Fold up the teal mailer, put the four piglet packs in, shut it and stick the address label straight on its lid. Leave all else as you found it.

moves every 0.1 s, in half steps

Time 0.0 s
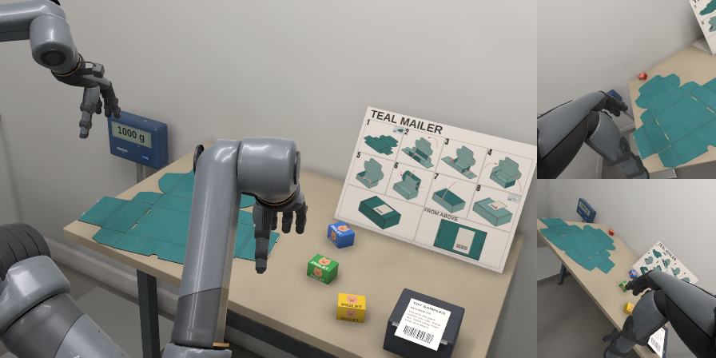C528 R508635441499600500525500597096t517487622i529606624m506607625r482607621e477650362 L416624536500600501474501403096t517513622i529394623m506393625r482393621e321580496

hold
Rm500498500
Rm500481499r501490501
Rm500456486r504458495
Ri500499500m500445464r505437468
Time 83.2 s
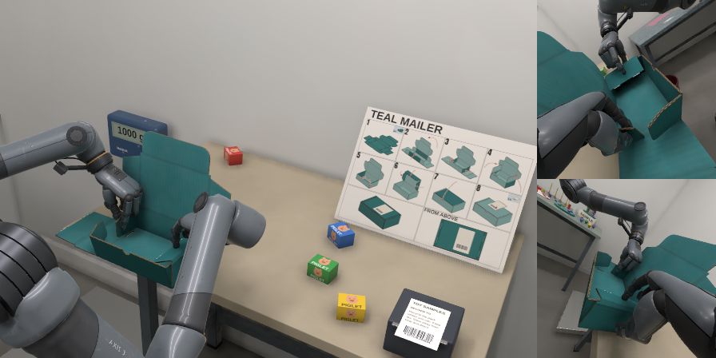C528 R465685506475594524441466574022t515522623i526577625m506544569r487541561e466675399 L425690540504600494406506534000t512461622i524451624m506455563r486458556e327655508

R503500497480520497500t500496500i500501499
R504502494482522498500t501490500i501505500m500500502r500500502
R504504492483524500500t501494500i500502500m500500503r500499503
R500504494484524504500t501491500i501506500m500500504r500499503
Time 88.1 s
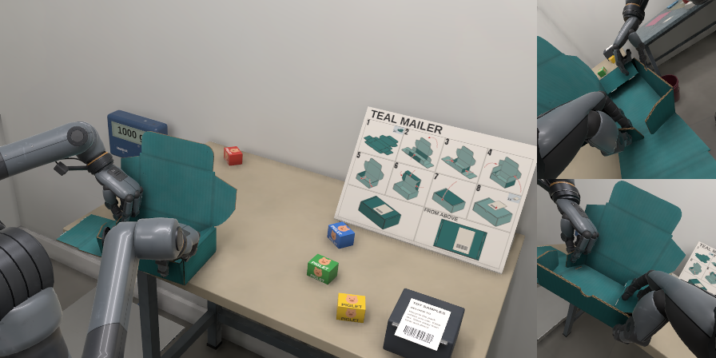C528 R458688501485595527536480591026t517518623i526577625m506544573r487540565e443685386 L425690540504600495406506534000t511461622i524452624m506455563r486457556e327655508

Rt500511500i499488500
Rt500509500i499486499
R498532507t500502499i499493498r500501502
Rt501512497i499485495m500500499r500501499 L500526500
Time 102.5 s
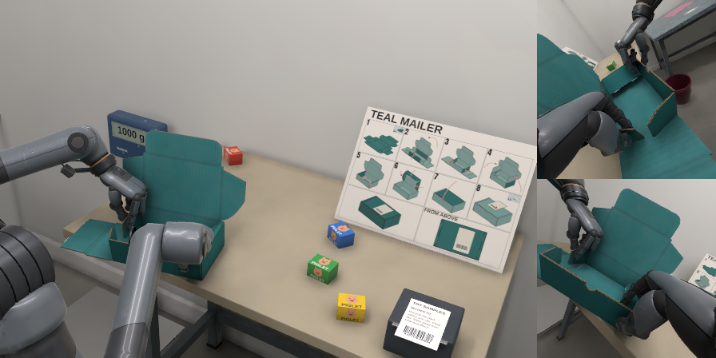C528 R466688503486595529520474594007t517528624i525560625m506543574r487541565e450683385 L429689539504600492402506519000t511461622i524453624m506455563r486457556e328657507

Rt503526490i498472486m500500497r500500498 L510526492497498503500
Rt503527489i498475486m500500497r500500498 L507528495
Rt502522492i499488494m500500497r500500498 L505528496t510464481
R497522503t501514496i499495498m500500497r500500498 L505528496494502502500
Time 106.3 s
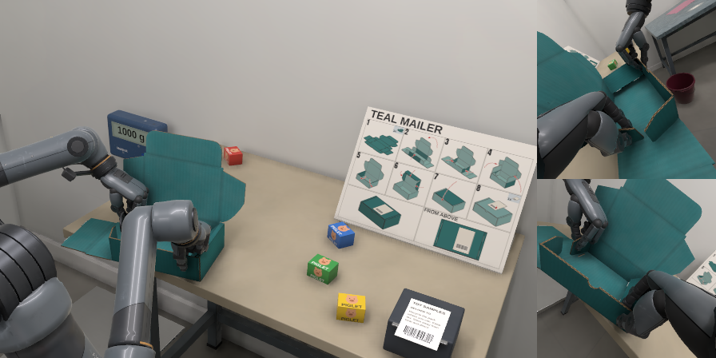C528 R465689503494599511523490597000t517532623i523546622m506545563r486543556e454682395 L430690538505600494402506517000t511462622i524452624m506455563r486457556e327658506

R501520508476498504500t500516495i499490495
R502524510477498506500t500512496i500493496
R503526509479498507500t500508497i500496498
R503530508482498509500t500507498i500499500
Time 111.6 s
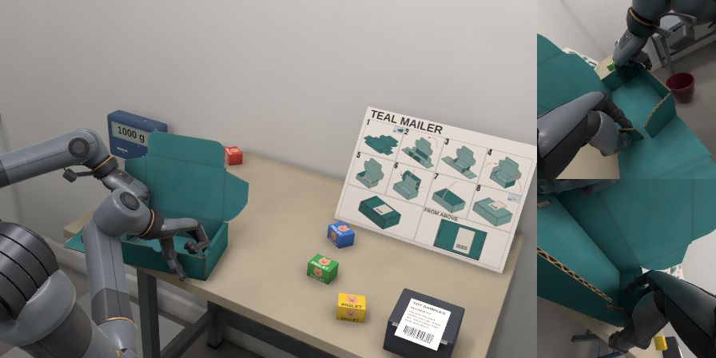C528 R469692506545588485557485581048t517503623i528591625m506544575r487541567e450681409 L431690538505600495402506518000t510462622i524453624m506455563r486457557e328658506

hold
Ri499494501
Ri499493501 L494536502
L494540502
R516508496 L492544503
R518508496i499493500 L492546503
R520508497i499493500
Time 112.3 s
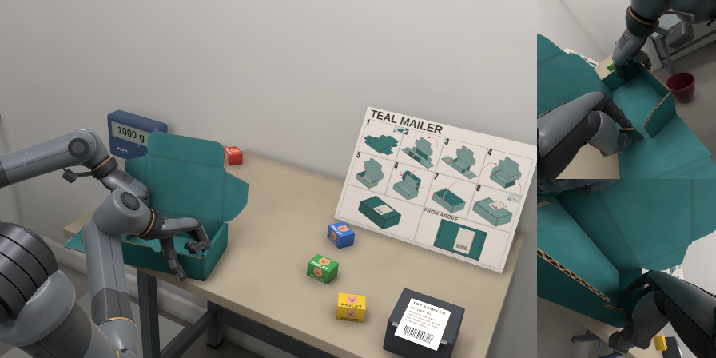C528 R469691505545588485556485581047t517503623i528590625m506544575r487541567e451681409 L431690538506600495402506518000t510462622i524453624m506455563r486457557e328658506

R524508496i499493500 L491546503
R524508496 L489546504
R524508496
R526508495 L489546504
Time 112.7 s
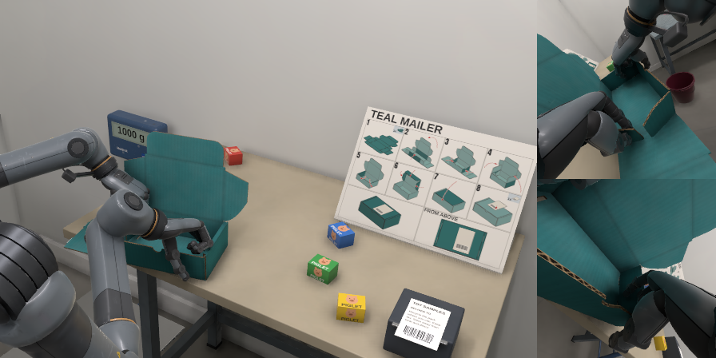C528 R470691505545588486556485581046t517503623i527587625m506544575r487541567e451681409 L430690538506600496402507519000t510461622i523453624m506455563r486456557e327658506

R526508495
R525508493i500498500
R525510493i500498501m500500501
hold
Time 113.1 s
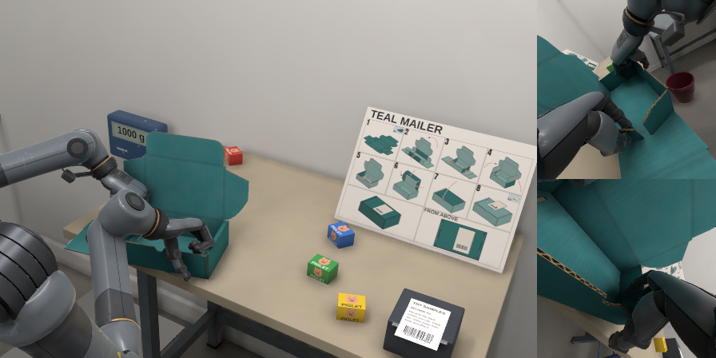C528 R471691505545588486556485582047t517503623i527589625m506544575r487541567e452681408 L430690538506600496402507519000t510461622i523453624m506455563r486456557e327658506

Ri500497501 L489548504
hold
R519508495
hold
Ri500495500
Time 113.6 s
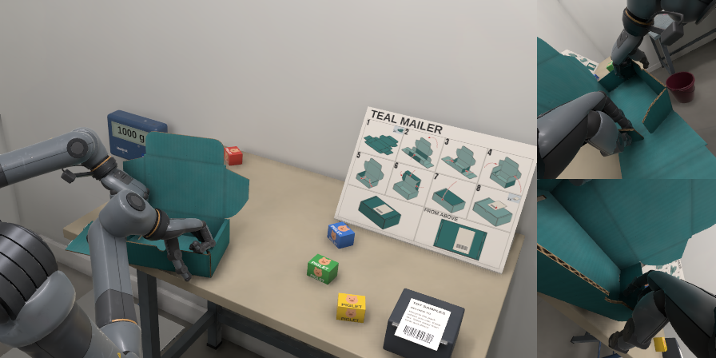C528 R472691505545588486556485582047t517503623i527590625m506544575r487541567e452681408 L430690538506600496402507519000t510461622i523453624m506455563r486456557e327658506

R519508495499510504500
R519506495500510511500r500499500
R519506495500508513500
R518508498500508513500m500500499
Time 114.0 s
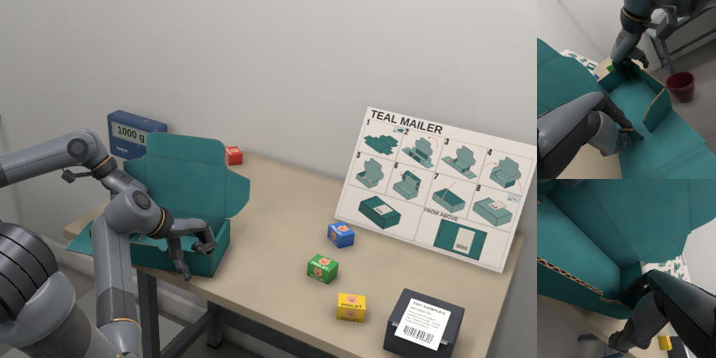C528 R472691505539591486557488581045t517503623i527586625m506544575r487540567e451681408 L430690538506600496402507519000t510461622i523453624m506455563r486456557e327658506

R516512498i500501500
R518516496502508506500i500503499
R518522496i500504499r500501500
R518526496499506504500i500503500
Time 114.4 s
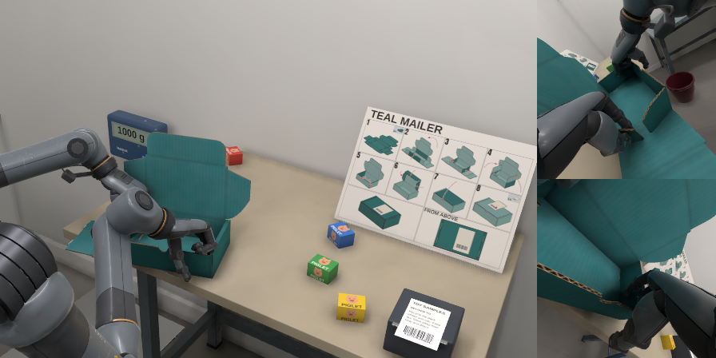C528 R472692505537592487558488580046t517503623i527588625m506544575r487540567e450681408 L430690538506600496402507519000t510461622i523453624m506455563r486456558e328658506

R518530496
R518534496498506507500
hold
Rm500500501
hold
Rr500499501
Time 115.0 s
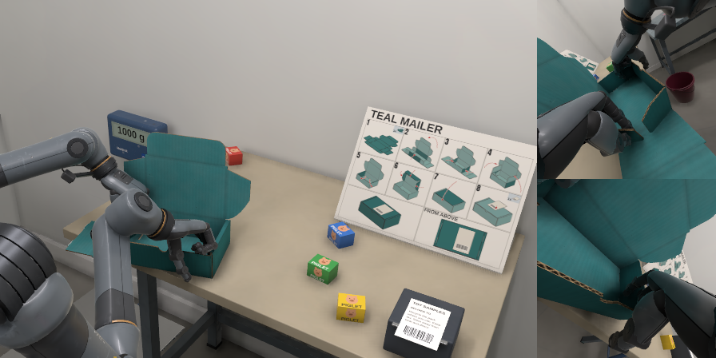C528 R472692505538592488558487580047t517503623i527588625m506544574r487541566e450681407 L430690538506600496402507519000t510461622i523453624m506455563r486456558e328658506

R518534496
Rm500499501r500499501
R518536496
R516540496496506506500
R516544496
R515548495496504506500
R515552495496504506500i500502499
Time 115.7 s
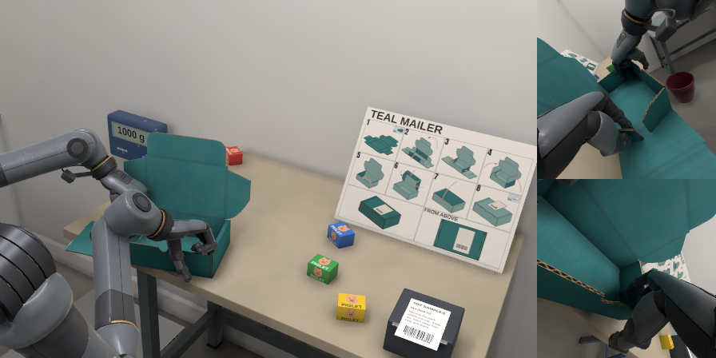C528 R472692505539591488558485580047t517503623i527588625m506544574r487540567e450681407 L430690537506600496402507519000t510461622i523453624m506455563r486456558e328658506

R515554495
R515556495m500499502
Ri500503500
hold
R515556495493504509500 L489548506
hold
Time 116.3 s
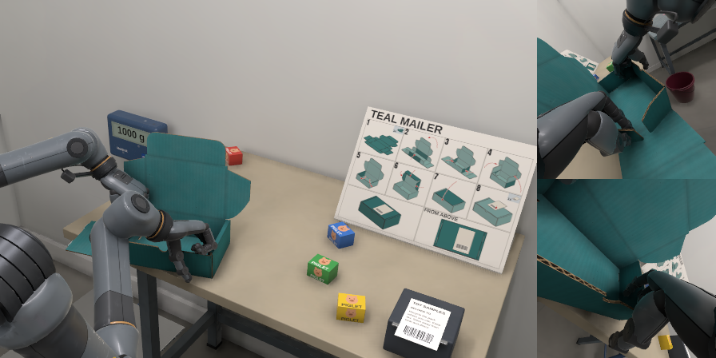C528 R472692505541591488558484580047t517503623i527588625m506544574r487540567e450681407 L430690538506600496402507519000t509461622i523453624m506455563r486456558e328658506

Ri500503500
Ri500504500
R513554495m500498503 L491548505
R511546496495504508500 L493546505
R509536497496504506500e505500490 L495542504
R508526497495502504500i500504500 L497540503
R504518499496502501500 L498538505
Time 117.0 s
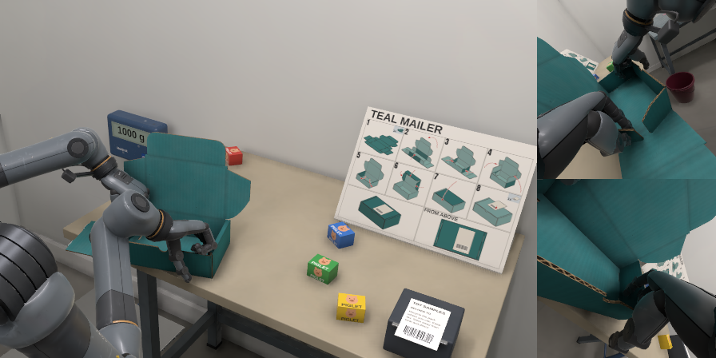C528 R472692505540591487558485580047t517503623i527589625m506544575r487540567e451681407 L430690537506600496402506519000t510461622i523453624m506455563r486456558e328658506

R502508499497502499500 L498536505
R501500502499498498500i500503500 L498534505
R503490503501492502500
R506484504500486506500
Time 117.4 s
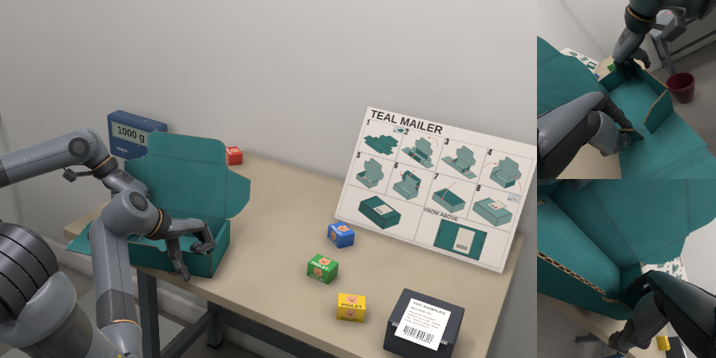C528 R472690504541590487556486582047t517503623i528591625m506543577r487540567e452681407 L431690538505600495402506518000t510462622i523453624m506455563r486457557e328658506

R510482503500478513500i500501500m500499501
R513482502500472517500i500498500m500500499
R516486503497470522500m500501498
R517492505495472523500i500498500
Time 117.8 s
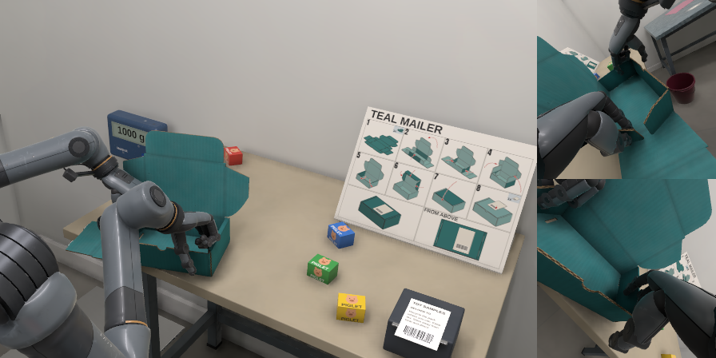C528 R473686504534594493543491590047t517503623i528591625m506542577r487540567e455680404 L431690538505600494402506518000t510462622i523453624m506455563r486457557e328658506

R511498507498482513500i500499500m500501499
R505502507499494504500i500499500m500501499
hold
hold
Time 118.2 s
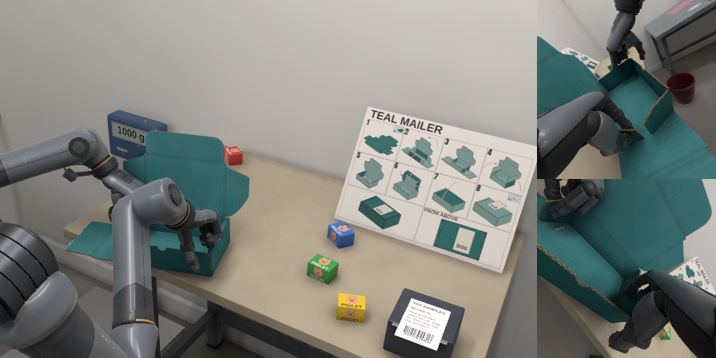C528 R474685504527596496533495594047t517503623i527589625m506544575r487540567e456680404 L431690538505600494402506517000t510462622i523453624m506455563r486457557e328658506

R510506505498488511500t500504500i500497500
R517506507495476521500t500505500i500495500r500500499
R520504508494470524500t501517500i499483499m500500498r500500498
R520504508495470521500t500504500i500496500m500500501r500501500
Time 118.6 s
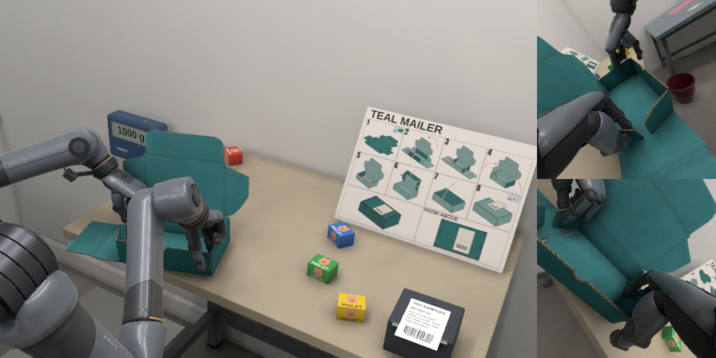C528 R476685504516599496519501598037t517510623i527582625m506544574r487540566e459678404 L431690538505600494402506517000t510462622i523453624m506455563r486457557e328658506

R519504510494470519500t500506500i500495500m500499500r500501500
R517504513492468518500t499495500i500506500m500500501r500500501
R516506514491466516500
R516506514491466512500t499500500i500497500
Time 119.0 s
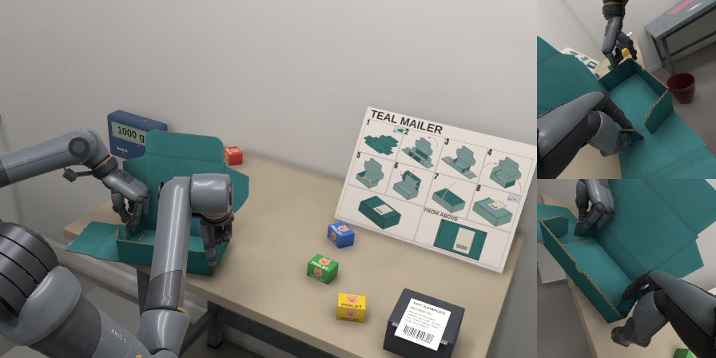C528 R479685506504600494493506600035t517511624i527582625m506544575r487540567e464675407 L431690538505600494402506517000t510462622i523453624m506455563r486457557e328658506

R514506516495466508500t500508500i499489500
R512506517498466505500t500513500i499488500
R512506517499464503500t500512500i499489500
R512506517499464503500t500509500i499495500
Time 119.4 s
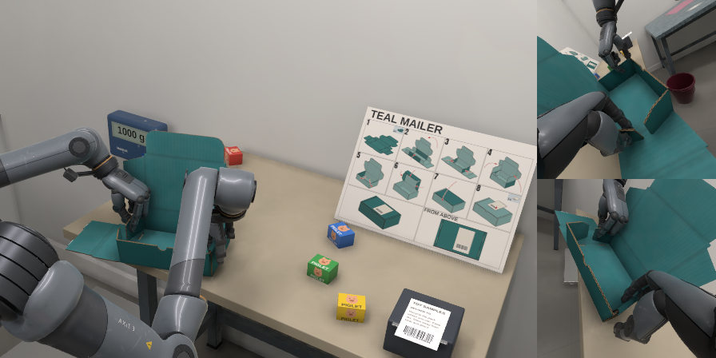C528 R480686508502600493470508595022t516520624i526573625m506544575r487540567e469670412 L431690538505600494402506518000t510462622i523453624m506455563r486457557e328658506

R512506517501464502500t500502500i500499500
R512506517501464502500t500504500
R509506518501464502500t500504500
R507506519501462502500
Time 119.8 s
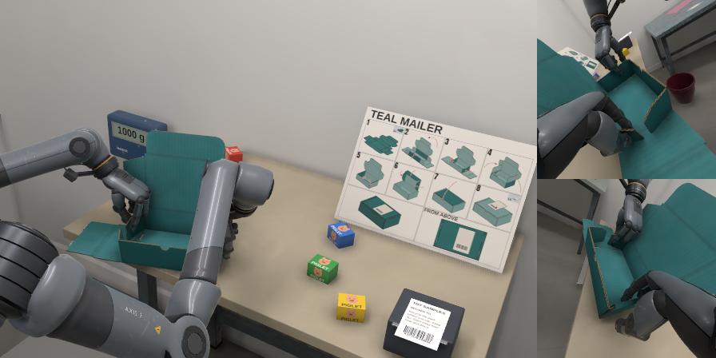C528 R482686511503600494444506583015t516526624i526571625m506544575r487540567e473665417 L431690538505600494402506518000t510462622i523453624m506455563r486457557e328658506

R505508519501462502500t500504500
R504508522501464502500t500504500
R502506523501464502500t500504500
R501506521501466504500t501507498i499490498m500500499r500500499
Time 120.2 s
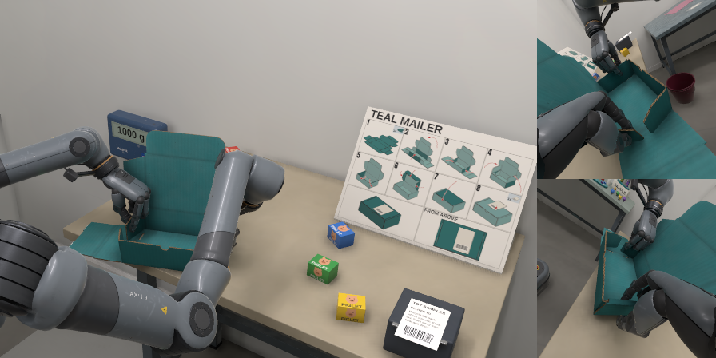C528 R482686515503600497421504561009t517532624i526571625m506544575r487540567e475659424 L431690538505600494402506518000t510462622i523453624m506455563r486457557e328658506

R499508515501478504500t502518493i498478493m500500497r500500497
R498510511502490506500t504529486i498468486
R498512507502496506500t504529485i497469484m500500497r500500497
R500510506501498504500m500500497r500500497
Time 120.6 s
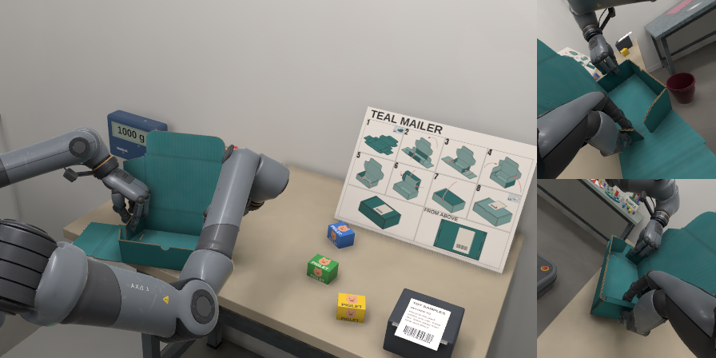C528 R481687516500600500414500551000t516541620i525559622m506544571r487540564e475657427 L431690538505600495402506518000t510462622i523453624m506455563r486457557e328658506

R500510506501500504500t506528485m500500497r500500497
R500508506502500506500i498472485m500500497r500500497
Rt506528485m500500497r500500497
R499508504501500502500m500500497
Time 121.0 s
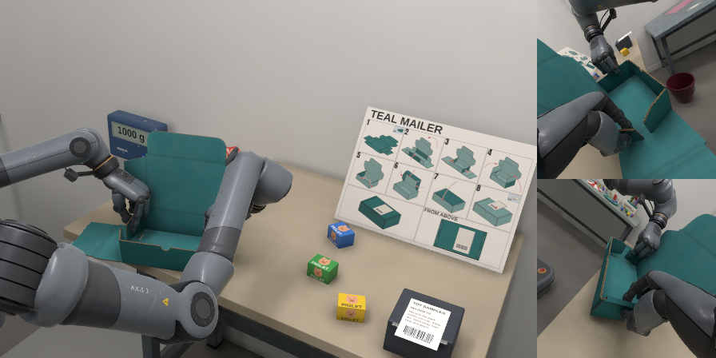C528 R482687516497600501414497551000t516541621i525559623m506544568r487540561e475658426 L431690538505600495402506518000t510462622i523453624m506455563r486457557e328657506

R498508507m500500497r500501498
hold
hold
R498506507501500502500m500501499r500501498
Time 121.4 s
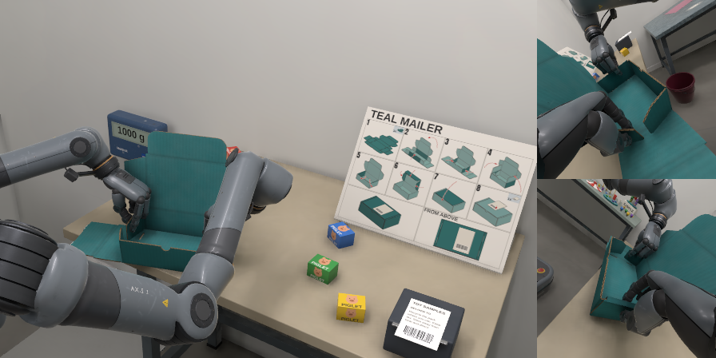C528 R482688516497600502414496552000t516541621i525558623m506544565r487541558e475658426 L431690538505600495402506518000t510462622i523453624m506455563r486457557e328657506

hold
hold
R498506507499498503500
hold
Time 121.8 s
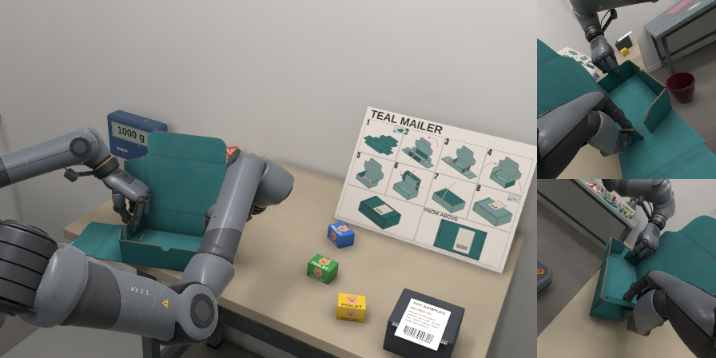C528 R482688516495600503414495551000t516541621i525558623m506545564r487542556e475658426 L431690538505600495402506518000t510462622i523453624m506455563r486457557e328657506

R499506504501500502500
R499506504501500502500
hold
R500506506501500504500
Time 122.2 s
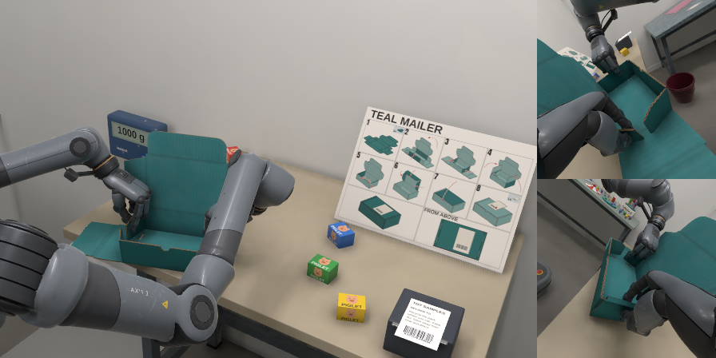C528 R481688516495600503415494552000t516541621i525558623m506545564r487542556e475658426 L431690538505600495402506518000t510462622i523453624m506455563r486457557e328657506

R502506506506500511500
R502506506508498516500t508529484i498472484r500501500
R502506506509498518500
R501506504511500519500
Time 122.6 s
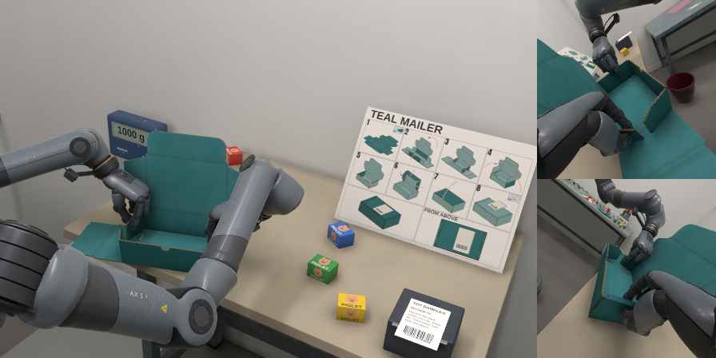C528 R482688516483598510416480551000t516542620i525559623m506545564r486543556e474659425 L431690538505600495402506518000t510462622i523453624m506455563r486457557e328657506

R501506504511500519500
R501506504509500518500
R502506506507500512500t507527485i498471483
hold
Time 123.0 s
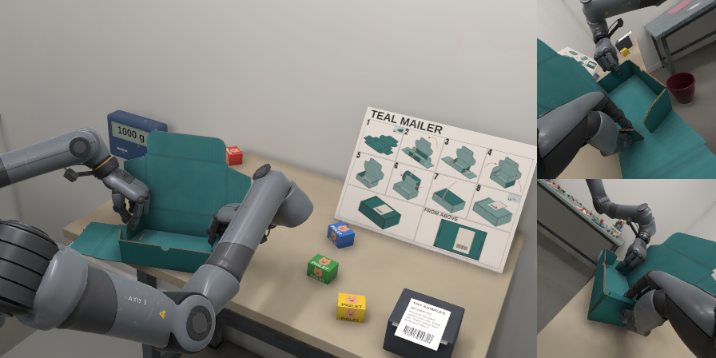C528 R482688516474595516419469549000t516543620i525559623m506545564r486543556e474660424 L431690538505600495402506518000t510462622i523453624m506455563r486457557e328658506

hold
R498512507t507524488i498472485
R498520507498498501500t506520491i498476488
R498524507t505517493i498479490
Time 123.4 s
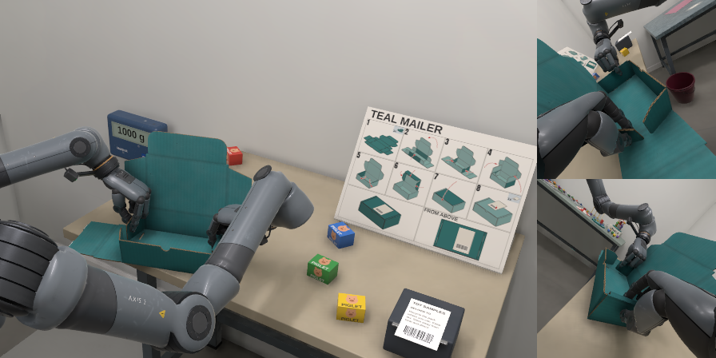C528 R482688516473595516419469549000t517543620i525560623m506545564r486543556e474660424 L431690538505600495402506518000t510462622i523453624m506455563r486457557e328657506

R498530505t505515494i498481491
R498538505t505513495i499482492
R498544507t503512496i499484493
R498546507t503511496i499485494
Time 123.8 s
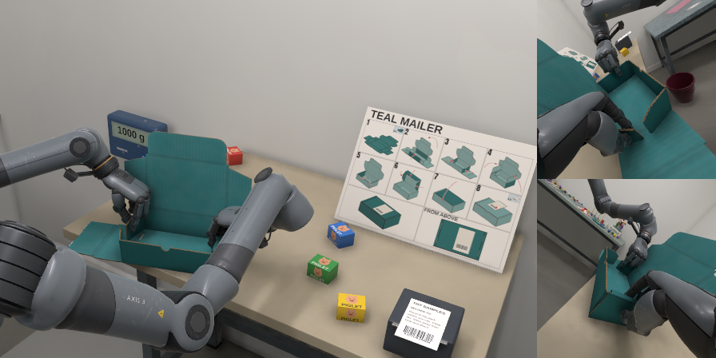C528 R482689516473595517418468548000t516542620i525560623m506545564r486543556e474660424 L431690538505600495402506518000t510462622i523453624m506455563r486457557e328657506

R498552505 L495534504
R498552505t503510496i499486494
Rt503510497i499486495
hold
hold
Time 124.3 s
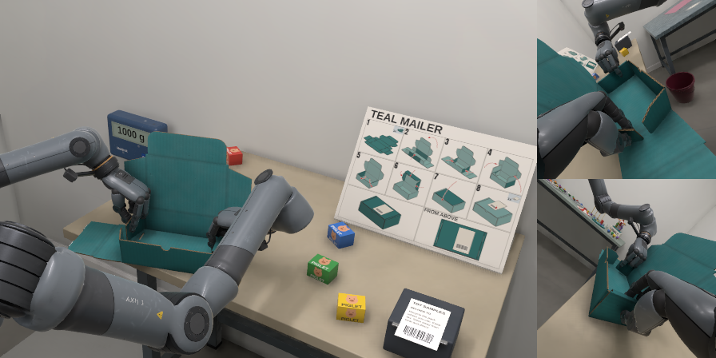C528 R482690516473594519419467548000t515542620i525560623m506545564r486543556e473661424 L431690538505600495402506518000t510462622i523453624m506455563r486456557e329657506

R500542506494500500500t503510497i499487495 L497528503491500503500
R500534506496500499500 L498522501492500503500
R500524506496500501500 L498514501494500502500
R501516504498502501500 L500508500496502501500
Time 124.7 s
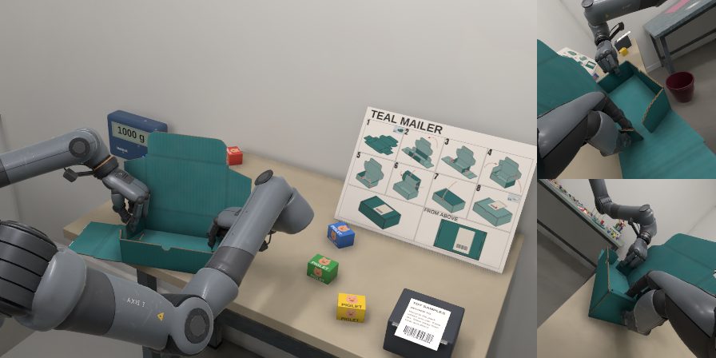C528 R482690516472594520419466547000t515542621i525560623m506545564r486543556e473661424 L430690538504600496402505518000t510461622i523453624m506455563r486457557e328657506

R498514501 L500508500
R490514497497504499500 L496508501494504500500
R481514494496510501500 L489508506494510500500
R468516488496512501500 L484508508496514499500
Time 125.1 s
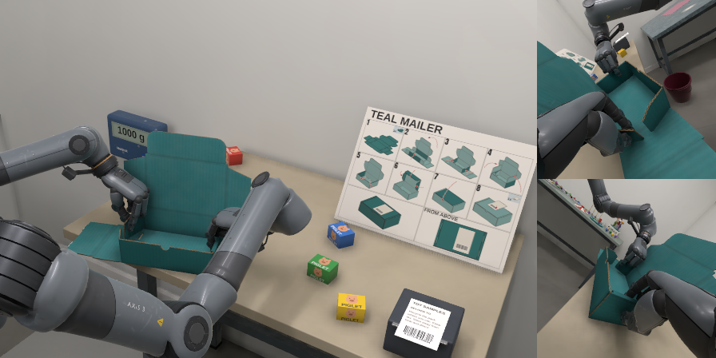C528 R481690516473594521421466551000t514541621i525559623m506545564r486543556e472664420 L429690538504600495403505522000t510461622i523453624m506455563r486457557e327657507

R460516483498516501500 L483510511496516501500
R455516480498518501500 L481510511496520501500
R450516480498518501500 L479508512496522499500
R445516482498518501500 L477508513496522499500
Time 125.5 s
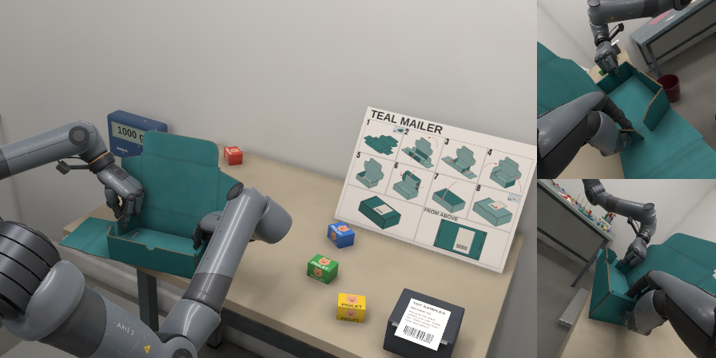C528 R474690512476594524427467560000t514541621i525559623m506545564r486543556e467672410 L426690540503600494406505533000t510461622i523453624m506455563r486457557e327655508

R445516484498518501500e455538459 L479510512496522501500
R450516486498516501500 L482510509498520501500
R461516491499512503500 L489508504498516501500
R470518494499508503500 L492508503496512501500t509472488i498526484
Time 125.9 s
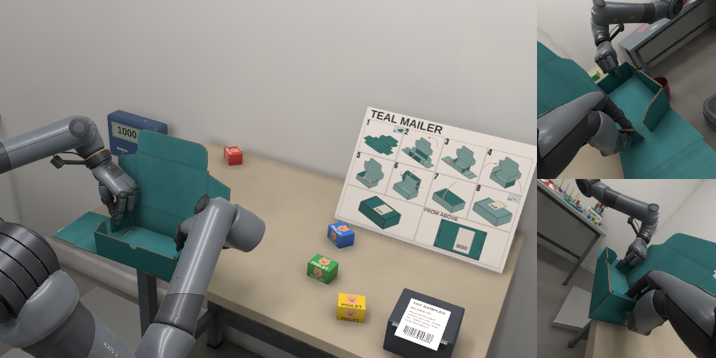C528 R465689508480594527436466569000t514541621i525559623m506545564r486543556e459678403 L421690543503600494411505546000t510462622i523453624m506455563r486457557e328653510

R480524499 Lt503490497i499509496
R487530500496502501500t503508497i499491497 Lt500501500i500499500
R490536502496500501500t501503499i500497499 Lt500501500i500499500
R492542501t500501500i500499500 Lt500501500i500499500
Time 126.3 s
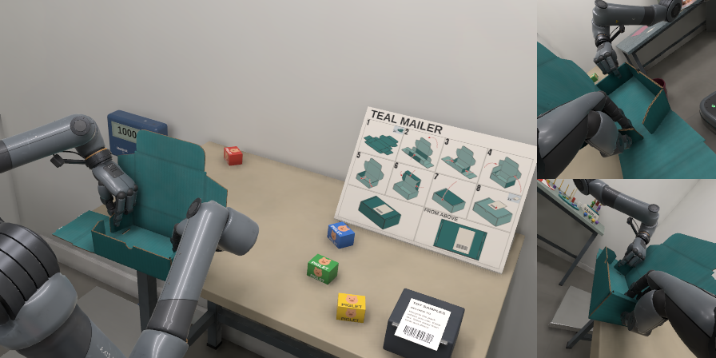C528 R464690507481594529439465571000t514540621i525559623m506545563r486543556e458679401 L421690543503600493413506548000t509464622i524451624m506455563r486457556e328653510

R490544502t500501500i500499500 L499504503t500501499i500499499
Lt502505500i501493500m500500502r500500502
R492542501i500499500 Lt505511500i501484499m500501505r500501505
Lt506515501i502480501m500502507r500501505
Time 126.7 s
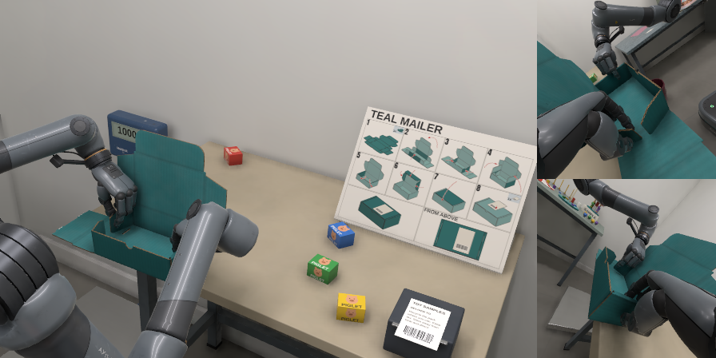C528 R463690507481593530439464571000t513538622i525559623m506546562r486543556e458679401 L420690542502600493413506549000t510467622i524447624m506455565r486458557e328653510

Rt502504499 Lt505511501i502484501m500502505r500501505
Rm500499502 Lt503505501m500501506r500501505
Rt502505499i500499499 Lm500501506r500501504
Lm500499505r500501503
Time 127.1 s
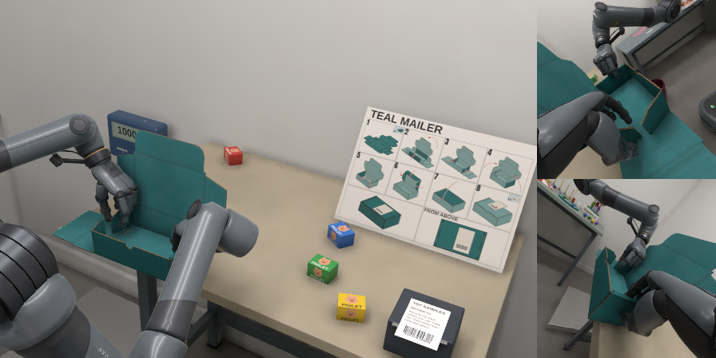C528 R463690507481593530439464570000t513538622i525559623m506546562r486543556e458679401 L420689542503600493413506549020t516480624i526428625m506458571r487459565e328652510

R492542501t503506498 L502510506m500499506
Rm500499503 Lm500498506
Rt503507498 Lm500498507
R492542501m500498503 Lm500497506
